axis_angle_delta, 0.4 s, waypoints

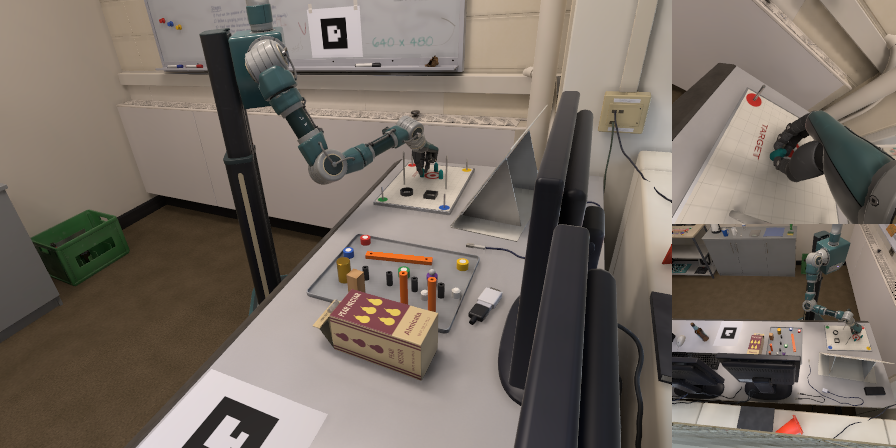R 546 -27 776, 3 3 -100, 67 74 5, 6, tips 15 35 124, 25 56 125, 6 55 125, -10 43 56, -22 42 51. Base. Camera 174 -1490 1420, 2 87 -49, 99 -8 -10

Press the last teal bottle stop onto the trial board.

position: 0.0 -0.1 0.1; rotation: 0.48 -0.80 0.36 0.1; gripper: 1.2; thumb: 0.0 -0.4 0.0; index: 0.0 0.3 0.0; middle: 0.0 0.4 0.0; ring: 0.0 -0.1 0.0; little: 0.0 0.0 0.0
base: 0.0 0.0 0.0
